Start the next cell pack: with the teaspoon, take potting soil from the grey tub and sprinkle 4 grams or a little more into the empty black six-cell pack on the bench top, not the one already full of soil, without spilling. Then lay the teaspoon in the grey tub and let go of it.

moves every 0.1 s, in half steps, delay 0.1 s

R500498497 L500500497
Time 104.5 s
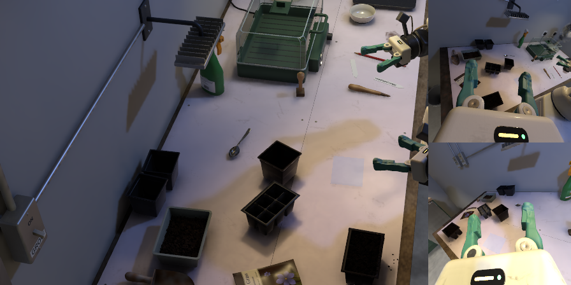C543 R586780625406507467467503594072e623707606 L570742497430529566569503572072e671686481

R500502497 L500504497
R500516497e500518500 L500516497e500518500
R500534497e500536500 L500534497e500536500
R500550497e500550500 L500550497e500550500
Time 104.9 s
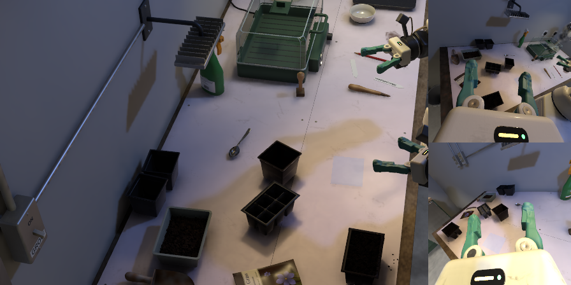C543 R586784625406507467467503594072e623710606 L570745497430529566569503572072e670688481

R500558497e499556506 L500560497e493550498
R500556497e499554506 L500558497e493548498
R500550497e500550503 L500552497e496546498
R500544497e502546499 L500544497e500546500
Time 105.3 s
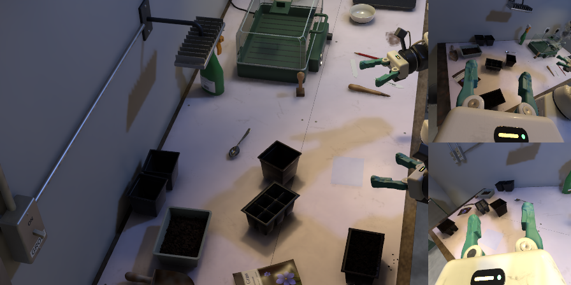C543 R586796625406507467467503594072e623721607 L570757497430529566569503572072e669698480

R500540497e500544497 L500542497e501546502
R500538497e499542496 L500540497e504546502
R499530498e498538491 L500532497e510548502
R499518498 L500518497
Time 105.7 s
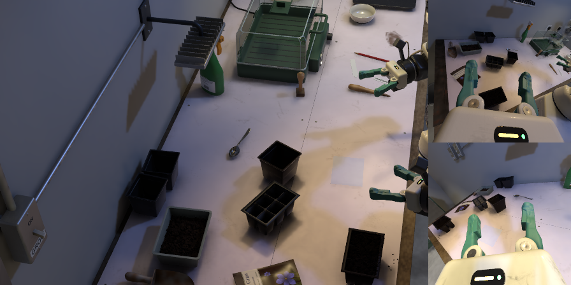C543 R586802625406507467467503594072e623729606 L570763497430529566569503572072e670707480

R500504497
hold
hold
hold
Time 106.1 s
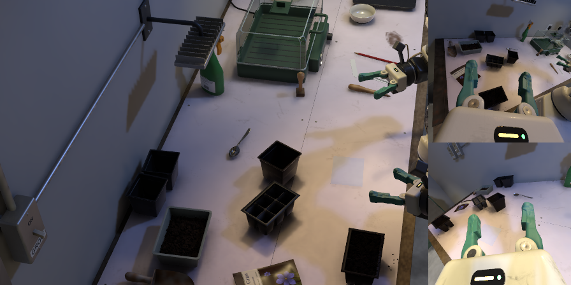C543 R586803625406507467467503594072e623729606 L570764497430529566569503572072e671708481

hold
R486504498500500497500e486502501
R470510501503500495488e470502501
R443520502504500489500e459502500
R421530504506502485476
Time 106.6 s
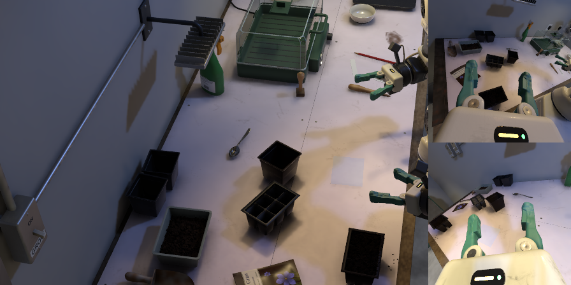C543 R579805625406512467467503594066e619730606 L570764497430529566569503572072e671708481

R400536506508502481500
R388542508508502478482
R383542507510502477500
R381542508510504477488
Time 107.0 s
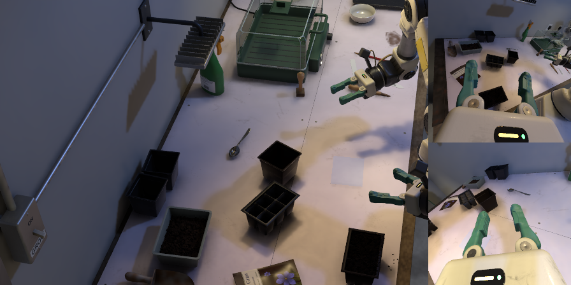C543 R558813627409526468468503595033e609731605 L570764497430529566569503572072e671708481

R381538508510504477500
R379534510510504477489
R378530508508504475500
R379528510511504476492
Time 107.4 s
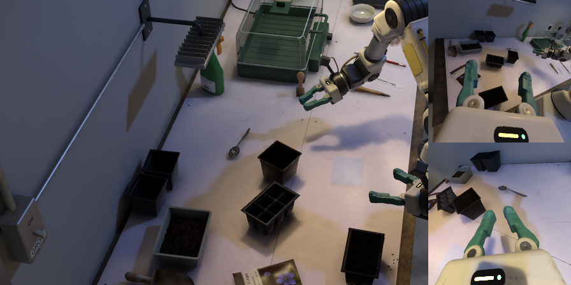C543 R535820628413541471469502595010e598733603 L570764497430529566569503572072e671708481

R381530508511504476500e446522490
R382532510510504477495
R387538509508504478500
R392542509508504481500
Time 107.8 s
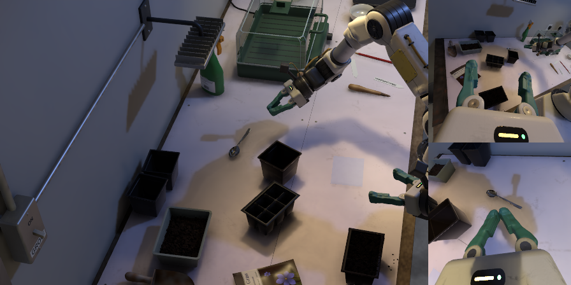C543 R515826630419553474470502595000e587739602 L570764497430529566569503572072e671708481

R402548509509504485500
R414546508507502489500
R437538504505502491500
R458526503
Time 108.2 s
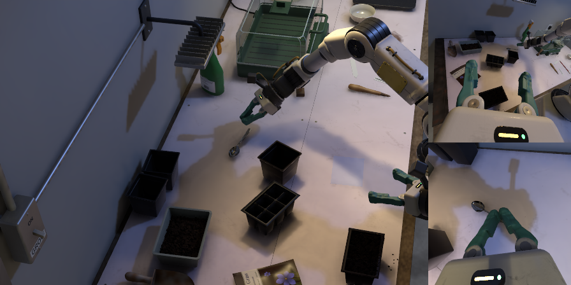C543 R498835631424560476470501596000e577750600 L570764497430529566569503572072e671708481

R481512502
hold
hold
hold
hold
